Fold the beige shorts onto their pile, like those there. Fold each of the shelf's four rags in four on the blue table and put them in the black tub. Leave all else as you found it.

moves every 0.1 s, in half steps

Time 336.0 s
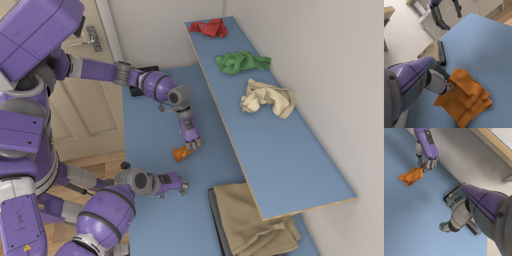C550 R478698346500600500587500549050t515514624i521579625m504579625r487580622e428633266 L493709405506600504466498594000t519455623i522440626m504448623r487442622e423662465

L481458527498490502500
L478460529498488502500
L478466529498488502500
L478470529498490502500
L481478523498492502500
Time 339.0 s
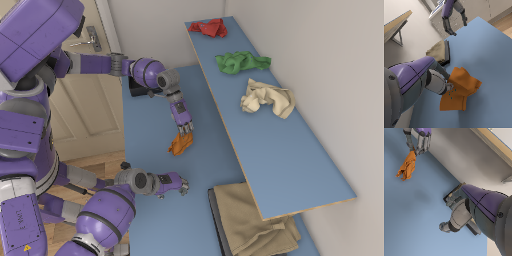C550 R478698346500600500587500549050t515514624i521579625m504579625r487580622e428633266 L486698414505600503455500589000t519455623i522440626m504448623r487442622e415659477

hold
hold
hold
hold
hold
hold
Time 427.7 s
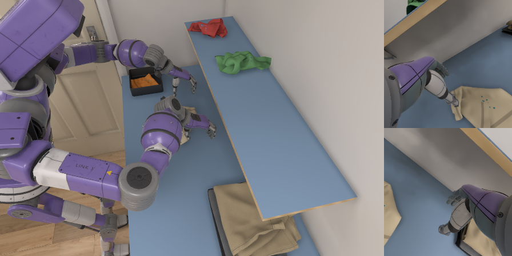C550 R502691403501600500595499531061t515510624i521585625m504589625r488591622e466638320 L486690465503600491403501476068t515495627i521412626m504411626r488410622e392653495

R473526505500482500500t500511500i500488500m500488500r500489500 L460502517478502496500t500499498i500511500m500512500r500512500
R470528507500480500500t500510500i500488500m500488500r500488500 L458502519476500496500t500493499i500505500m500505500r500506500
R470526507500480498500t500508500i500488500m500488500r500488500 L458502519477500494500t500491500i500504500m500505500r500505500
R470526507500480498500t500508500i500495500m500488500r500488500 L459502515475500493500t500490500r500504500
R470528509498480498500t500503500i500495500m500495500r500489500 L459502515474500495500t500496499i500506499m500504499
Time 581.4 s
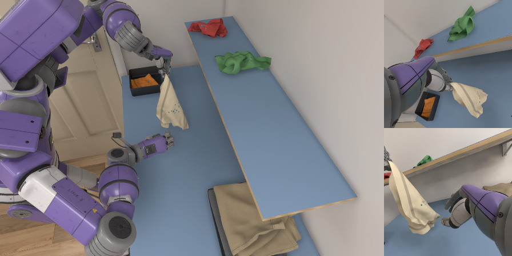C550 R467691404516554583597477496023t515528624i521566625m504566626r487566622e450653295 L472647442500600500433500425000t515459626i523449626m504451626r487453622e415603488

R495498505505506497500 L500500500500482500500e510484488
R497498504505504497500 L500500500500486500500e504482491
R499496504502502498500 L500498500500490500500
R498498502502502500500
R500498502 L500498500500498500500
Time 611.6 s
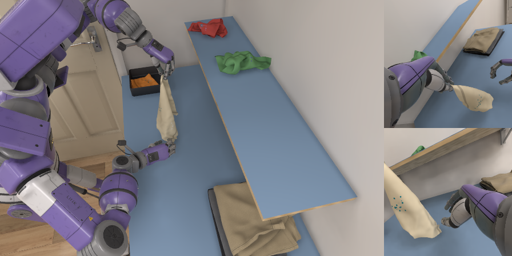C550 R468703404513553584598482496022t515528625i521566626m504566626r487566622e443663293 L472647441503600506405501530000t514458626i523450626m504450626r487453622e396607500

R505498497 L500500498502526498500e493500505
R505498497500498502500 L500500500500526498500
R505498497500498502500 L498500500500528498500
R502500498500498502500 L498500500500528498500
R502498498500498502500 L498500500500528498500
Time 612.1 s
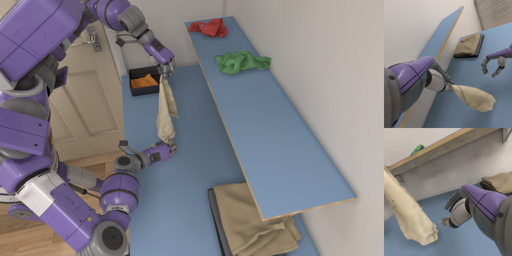C550 R469703403511554584599484498022t515528625i521566626m504566626r487566622e443661292 L472647441506600507415502553000t514458626i523450626m504450626r487453622e394608501

R505498497499498504500 L498500500500526498500
R505498497 L498500500502526498500
R505500497500498502500 L498500500502528498500
R505498497500498502500 L500500500500528498500
R504498499500498502500 L500500500500528498500
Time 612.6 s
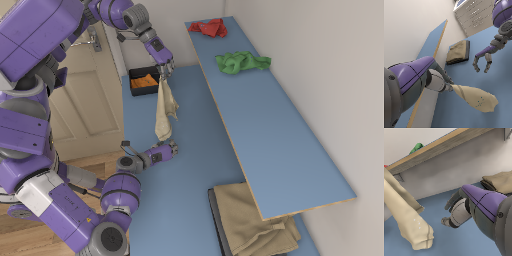C550 R470702402508554584599487499022t515528625i521566626m504566626r487566622e444659291 L471647441510599506432502573000t514458626i523450626m504450626r487453622e394610501

R504498499500498502500 L498500500500526500500
R504498499500498502500 L498500498502526500500e509500498
R505498497500498502500 L498500500502528498500
R505500497500498502500 L498500500500528498500
R504498499500498502500 L498500500500526498500
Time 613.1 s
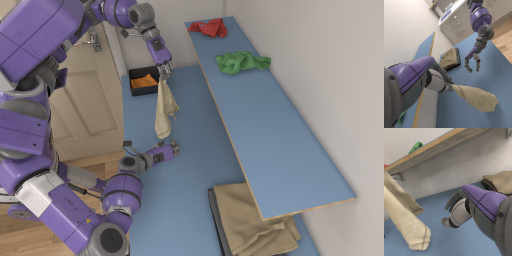C550 R471702402505555584599489501022t515528625i521566626m504566626r487566622e444658290 L471647440512599504453502588000t514458626i523450626m504450627r487453622e395612501

R506498499499498504500 L498502500502526498500
R506498499 L498500500502526498500
R504500499500498502500e494500497 L498500500500528498500e511498496
R504500501500498502500e491504496 L498500500500528498500
R504498501500498502500 L498500500502528498500
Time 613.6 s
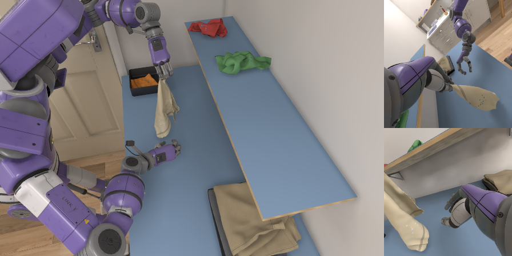C550 R473701401503555583600491503022t515528625i521566626m504566626r487566622e444657289 L470647440515599502478502597000t514458626i523450626m504450627r487453622e398612500

R504500501499498504500 L498502500502526498500
R506498499 L498500500500526498500
R506498499500498502500 L498500500500528500500
R504498501 L498500500502526500500
R504500501500498502500 L500500500502522498500
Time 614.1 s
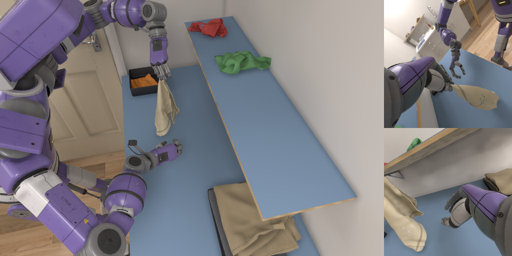C550 R474701402500556583600493505022t515528625i521566626m504566626r487566622e444656289 L470647440516599499503501600000t514458626i523450626m504450627r487453622e403613498

R504500501 L500500500500518498500
L500500500500514498500
hold
hold
L498500500
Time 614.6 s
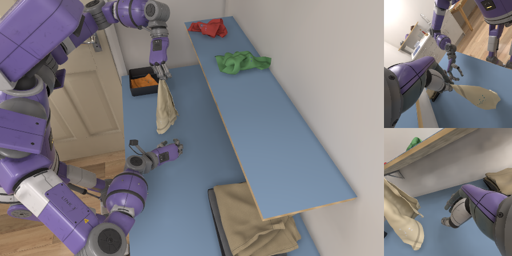C550 R474701402499556583600494505022t515528625i521566626m504566626r487566622e445655289 L470647440518598497513500599000t514458626i523450626m504450627r487453622e405614497

hold
hold
hold
hold
hold
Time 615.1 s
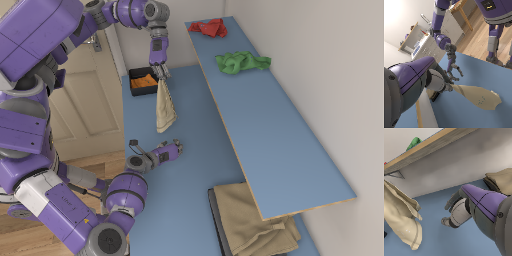C550 R474701402499556583600494505022t515528625i521566626m504566626r487566622e445655289 L470647440518598497513500599000t514458626i523450626m504450627r487453622e404614497

hold
hold
hold
hold
hold
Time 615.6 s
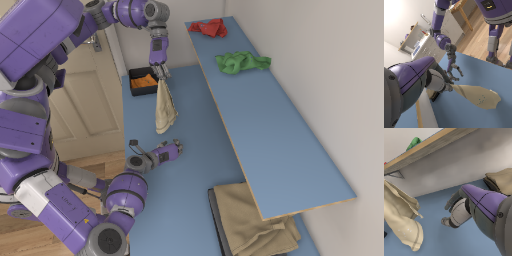C550 R474701402499556583600494505022t515528625i521566626m504566626r487566622e445655289 L470647440518598497513500599000t514458626i523450626m504450627r487453622e404614497

hold
hold
hold
hold
hold
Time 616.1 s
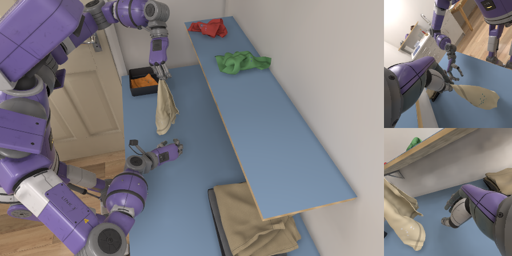C550 R474701402499556583600494505022t515528625i521566626m504566626r487566622e445655289 L470647440518598497513500599000t514458626i523450626m504450627r487453622e404614497

hold
hold
hold
hold
hold
hold
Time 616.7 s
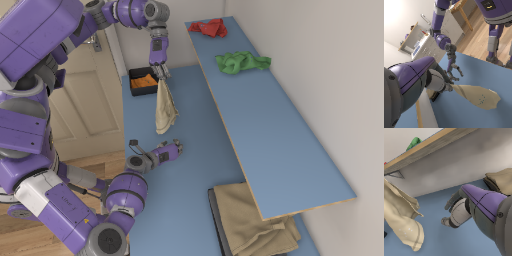C550 R474701402499556583600494505022t515528625i521566626m504566626r487566622e445655289 L470647440518598497513500599000t514458626i523450626m504450627r487453622e404614497

hold
hold
hold
hold
hold
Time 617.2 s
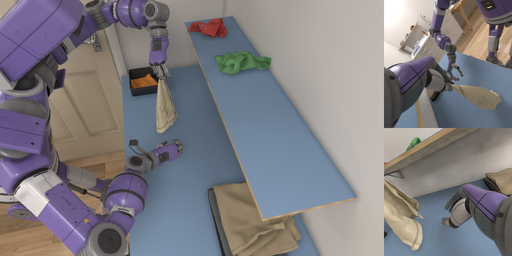C550 R474701402499556583600494505022t515528625i521566626m504566626r487566622e445655289 L470647440518598497513500599000t514458626i523450626m504450627r487453622e404614497

hold
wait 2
R500500508
R499498516500502500500
R498498522500506500500
R497498528500506500500
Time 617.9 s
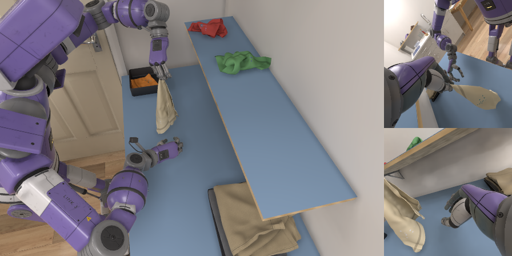C550 R474701405500556583600494503022t515528625i521566626m504566626r487566622e446657292 L470647440518598497513500599000t514458626i523450626m504450627r487453622e404614497

R496498534500506500500
R495496536500508500500
R497496536500510500500e515516539
R498498534500508500500e515514541
R496498534500508500500e511514539
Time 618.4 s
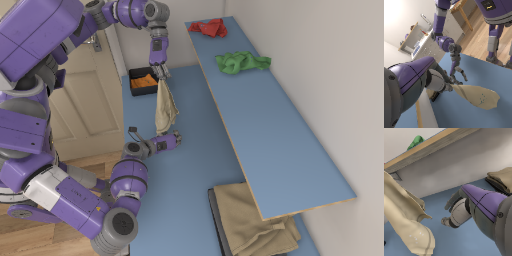C550 R473700414506555583600494497022t515528625i521566626m504566626r487566622e449662302 L470647440518598497513500599000t514458626i523450626m504450627r487453622e404614497

R496498530500508500500
R498498524
R499498518500504500500
hold
R500500502
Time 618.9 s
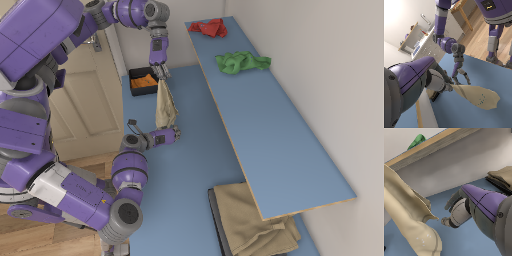C550 R473700420510555583599494492022t515528625i521566626m504566626r487566622e450665309 L470647440518598497513500599000t514458626i523450626m504450627r487453622e404614497

hold
hold
hold
hold
hold
hold
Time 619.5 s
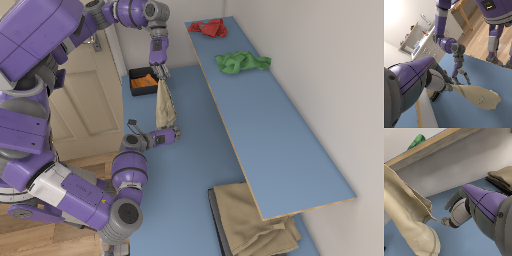C550 R473700420510555583599494492022t515528625i521566626m504566626r487566622e450665309 L470647440518598497513500599000t514458626i523450626m504450627r487453622e404614497

R497500504500504500500
R492500509498508498500
R489502514499512496500
R490506519499514496500
R490506521499516496500
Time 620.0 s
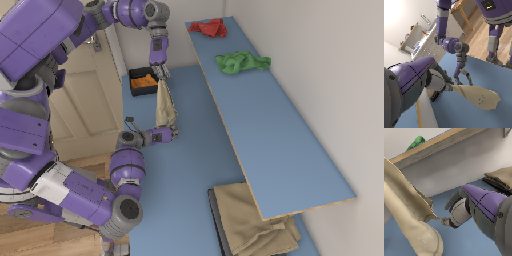C550 R471700422518556581598492484022t515528625i521566626m504566626r487566622e449669314 L470647440518598497513500599000t514458626i523450626m504449627r487453622e404614497

R490506522499516494500
R494508523501510496500e495516538
R500508522
R506508521
R508510520
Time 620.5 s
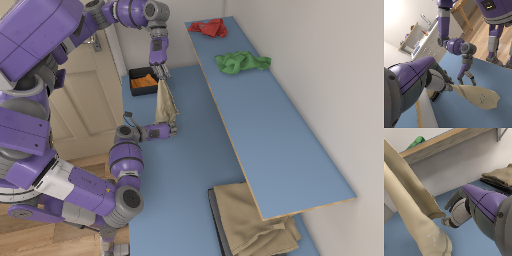C550 R471702429525555579597489477022t515528625i521566626m504566626r487566622e447673323 L470647440518598497513500599000t514458626i523450626m504449627r487453622e404614497

R511510518
R511508516
R508506514
R506504509
hold
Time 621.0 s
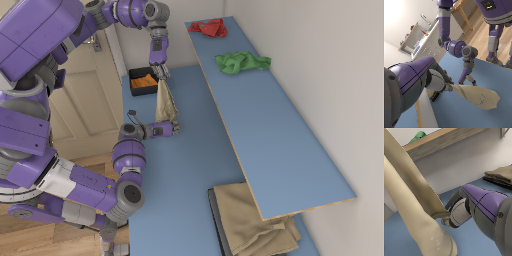C550 R473704433525555579597489477022t515528625i521566626m504566626r487566622e447674327 L470647440518598497513500599000t514458626i523450626m504449627r487453622e404614497

hold
hold
hold
hold
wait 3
Rt500503500i500496500m500497500r500497500
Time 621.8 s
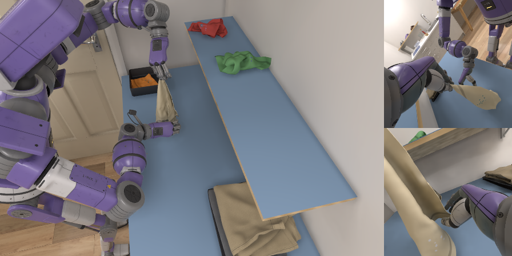C550 R474704433525555579597489477022t515528625i521566626m504566626r487566622e447674327 L470647440518598497513500599000t514458626i523450626m504449627r487453622e404614497

Rt500506500i500493500m500494500r500494500
hold
Rt500505500i500493500m500494500r500494500
Rt500505500i500493500m500494500r500494500
Rt500505500i500493500m500494500r500494500
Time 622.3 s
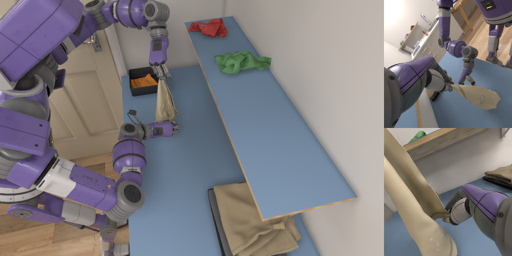C550 R474704433525555579597489477004t515536625i521555626m504556626r487557622e447674327 L470647440518598497513500599000t514458626i523450626m504449627r487453622e404614497

Rt500505499i500494499m500494499r500494500
Rt500505500m500495500r500495500
Rt500505500i500494498m500494500r500494500
Rt500505500m500494500r500494499
Rt500508499
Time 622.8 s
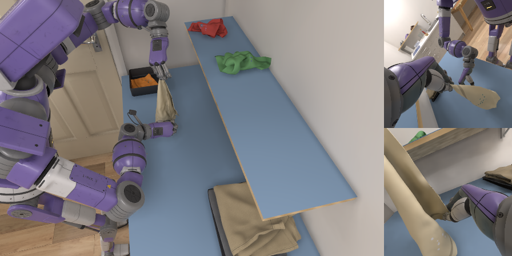C550 R474704433525555579597489477000t515538626i521551626m503550627r487548622e447674327 L470647440518598497513500599000t514458626i523450626m504449627r487453622e404614497

Rt500509497m501497498
Rt501515495i499492497m501495497
Rt502520493i499489496m501493496
Ri499489496
hold
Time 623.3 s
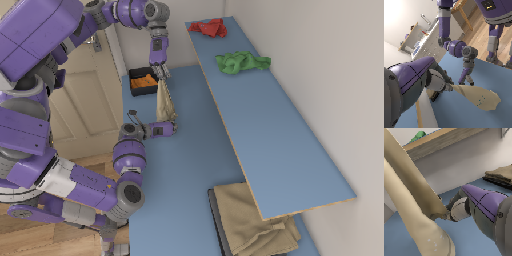C550 R474704433525555579597489477000t515539626i522551626m503550627r487547621e447674327 L470647440518598497513500599000t514458626i523450626m504449627r487453622e404614497

hold
hold
hold
hold
hold
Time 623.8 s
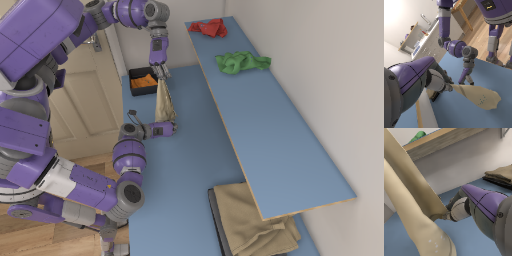C550 R474704433525555579597489477000t515539626i522551626m503550627r487547621e447674327 L470647440518598497513500599000t514458626i523450626m504449627r487453622e404614497

hold
hold
hold
hold
hold
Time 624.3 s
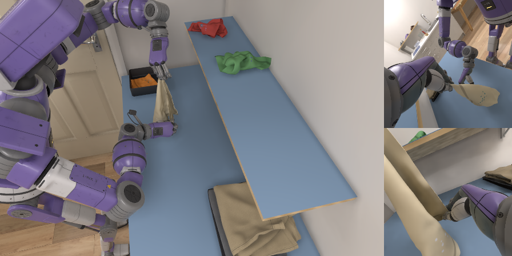C550 R474704433525555579597489477000t515540626i522551626m503550627r487547621e447674327 L470647440518598497513500599000t514458626i523450626m504449627r487453622e404614497

hold
hold
hold
hold
hold
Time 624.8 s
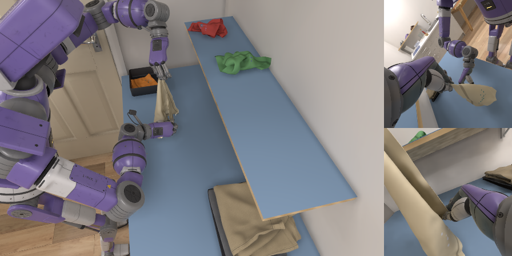C550 R474704433525555579597489477000t515540626i522551626m503550627r487547621e447674327 L470647440518598497513500599000t514458626i523450626m504449627r487453622e404614497

R502498490496498501500 L498502502
R504494478493496503500 L495504503500502498500
R508488467489494504500e521472465 L495506505
R508482457485490505500e526462458 L493508507498502498500
R509478453482488507500e525456452 L490510510499502496500
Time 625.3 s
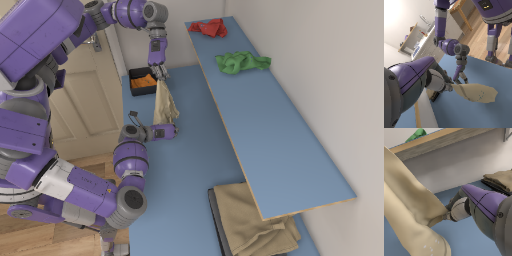C550 R475702424519564575598491483000t515540626i522551626m503550627r487547621e451669320 L468649441519598497515501599000t514458626i523450626m504449627r487453622e403615498

R507474450480488508500e524448449 L488510510499502494500
R505468452477486506500e525442456 L486510510499502494500
R503464454475486505500e525440464 L486512510499504496500
R502460456473488505500 L486514512501504496500
R501456460473488505500 L486514510501502496500
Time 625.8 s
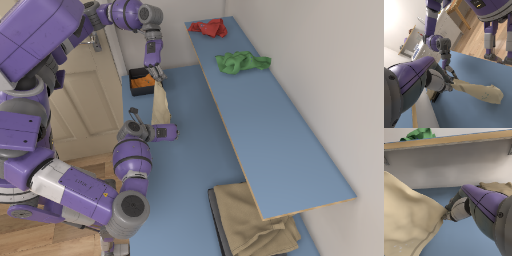C550 R475693411507580560600494497000t515540626i522551626m503550627r487547621e457654309 L465652444524597496517500599000t514458626i523450626m504449627r487453622e397617500

R498456465473488505500 L486514508498502498500
R498452467473488505500 L486514508498502498500
R496450469471486505500e520432493 L486516510500502498500
R495450473471486505500 L486518510500502498500
R494450477469488504500 L484518509499502496500
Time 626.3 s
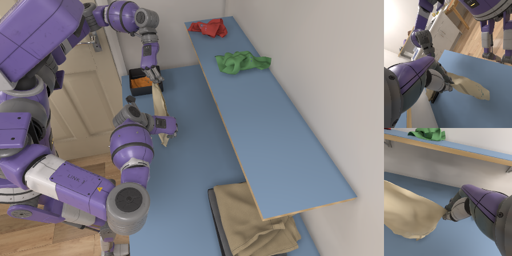C550 R474680401497593537600499509000t515540626i522551626m503550627r487547621e462637306 L461656446527596495519500598000t514458626i523450626m504449627r487453622e392619502

R492452480469488504500 L484516507499504496500
R489450484469486504500 L484518507
R487450483469486504500 L484518507500502498500
R486454485469488502500e511442528 L486518508498502498500
R488458490471490503500 L487516506498502498500
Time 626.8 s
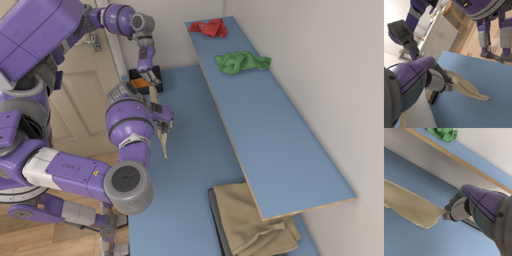C550 R470667396492599508598506521000t515540626i522551626m503550627r487547621e466622311 L457661448529595493521501598000t514458626i523450626m504449627r487453622e386620504

R491468494477492504500 L489512504500502498500
R493476497483492503500 L493510503500502498500
L498506502
R500496500
hold
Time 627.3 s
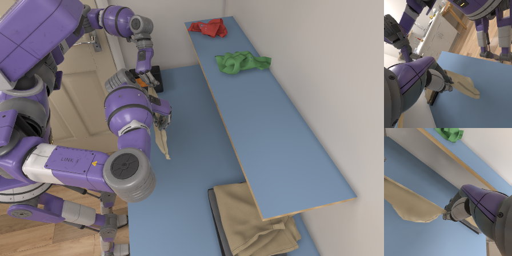C550 R469663395490599498597510524000t515540626i522551626m503550627r487547621e467616316 L456663449530595493522500597000t514458626i523450626m504449627r487453622e384621504

hold
hold
hold
hold
hold
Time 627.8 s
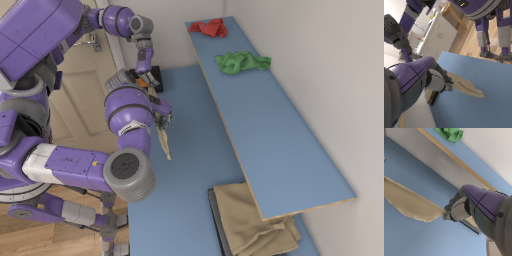C550 R469663395490599498597510524000t515540626i522551626m503550627r487547621e467616316 L456663449530595493522500598000t514458626i523450626m504449627r487453622e384621504

hold
hold
hold
hold
hold
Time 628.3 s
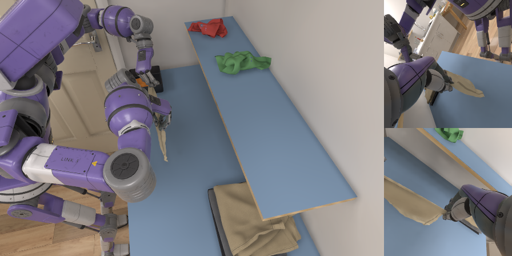C550 R469663395490599498597510524000t515540626i522551626m503550627r487547621e467616316 L456663449530595493522500597000t514458626i523450626m504449627r487453622e384621504

hold
hold
hold
hold
hold
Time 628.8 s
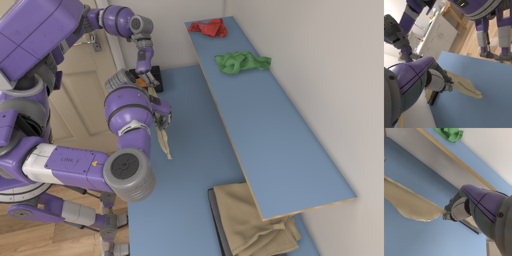C550 R469663395490599498597510524000t515540626i522551626m503550627r487547621e467616316 L456663449530595493522500597000t514458626i523450626m504449627r487453622e384621504

hold
hold
hold
hold
hold
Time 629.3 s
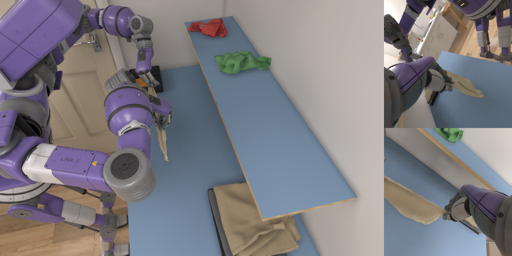C550 R469663395490599498597510524000t515540626i522551626m503550627r487547621e467616316 L456663449530595493522500597000t514458626i523450626m504449627r487453622e384621504

hold
hold
hold
hold
hold
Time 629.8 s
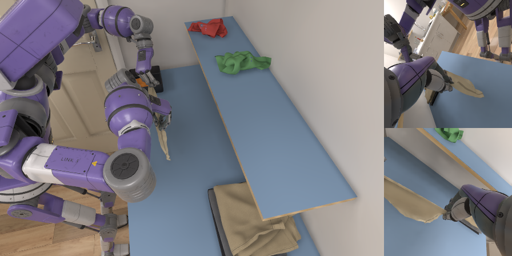C550 R469663395490599498597510524000t515540626i522551626m503550627r487547621e467616316 L456663449530595493522500597000t514458626i523450626m504449627r487453622e384621504

hold
hold
hold
hold
hold
hold
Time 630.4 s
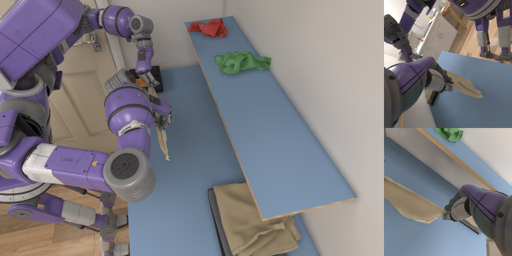C550 R469663395490599498597510524000t515540626i522551626m503550627r487547621e467616316 L456663449530595493522500597000t514458626i523450626m504449627r487453622e384621504

hold
hold
hold
hold
hold
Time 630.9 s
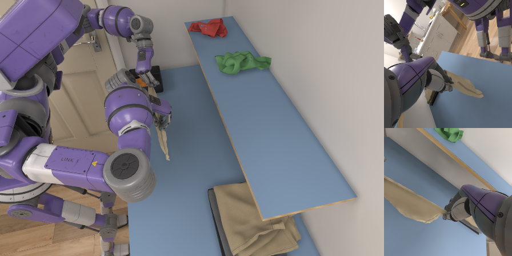C550 R469663395490599498597510524000t515540626i522551626m503550627r487547621e467616316 L456663449530595493522500597000t514458626i523450626m504449627r487453622e384621504

hold
hold
hold
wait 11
R502510500500500498500 L502508500
R506520501 L506520501
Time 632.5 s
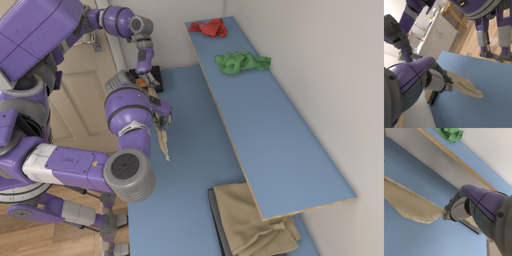C550 R469664395491600498597509524000t515540626i522551626m503550627r487547621e467617316 L456664449530595493522500598000t514458626i523450626m504449627r487453622e384621504

R513530505500498498500 L513530505
R519536506501498496500 L519536506
R525540507501500494500 L525536507e519508495
R531540508501500494500 L531536510e523504494
R535534511 L536532513
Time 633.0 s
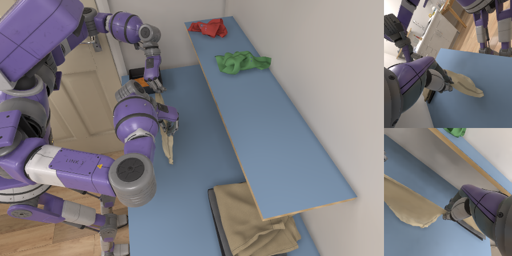C550 R476674397494600498597506525000t515540626i522551626m503550627r487547621e467622316 L463674451530595493522500597000t514458626i523450626m504449627r487453622e389624503

R539534511503500496500 L538530513
R541532512503500494500e501512504 L537530511500500498500
R539534511501500494500 L537532511
R536534513 L534534513501500496500
R536536513501500496500 L534534513
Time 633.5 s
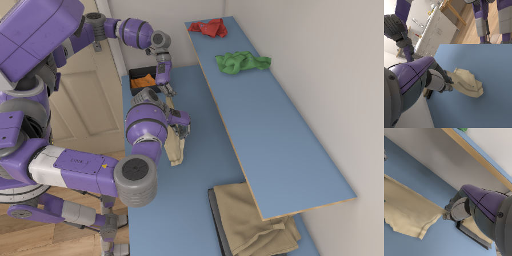C550 R486683400498600499597502525000t515540626i522551626m503550627r487547621e467627318 L473682454532595493523500597000t514458626i523450626m504449627r487453622e397628500

R537536511503500496500 L535536511499498496500
R537536511503500496500 L533536510
R537536511 L533534510501500496500e525510486
R535538511 L533534510
R535538511500500498500 L532536512501500496500
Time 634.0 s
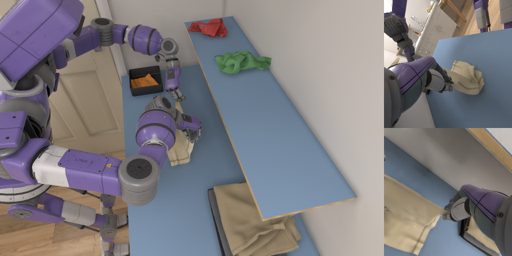C550 R496693403500600500597500525000t515540626i522551626m503550627r487547621e467632322 L482692456534594492522500598000t514458626i523450626m504449627r487453622e404632496

R535538511 L532538512
R533536510 L529534509500500498500
R529534507e499512516 L527532507499500496500
R523526506e500506512 L521526506
R517518505 L515518507
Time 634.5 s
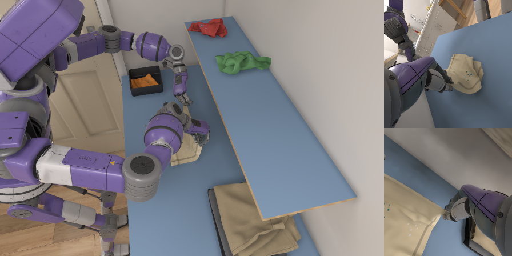C550 R504702406500600500597500525000t515540626i522551626m503550627r487547621e467636326 L490701459536593491522501597000t514458626i523450626m504449627r487453622e411637491

R508510501 L507510503
L502502500
R500500500
hold
hold
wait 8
